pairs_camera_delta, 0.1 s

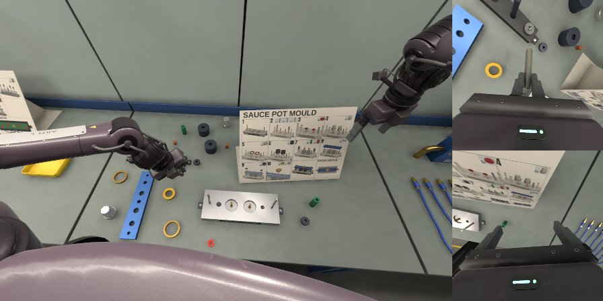R 439 -54 587, 0 59 81, 96 -23 16, 110. L -167 74 687, 17 31 93, 84 -54 3, 15. Base. Camera 1579, 0 -58 -81

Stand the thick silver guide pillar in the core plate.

R: position x=+0 y=+0 z=+0 | L: position x=+15 y=-5 z=-13 rotation rx=-7.6 ry=+1.3 rz=-10.2 grip=-9 | base forward=+0 left=+0 turn_left=+0.0
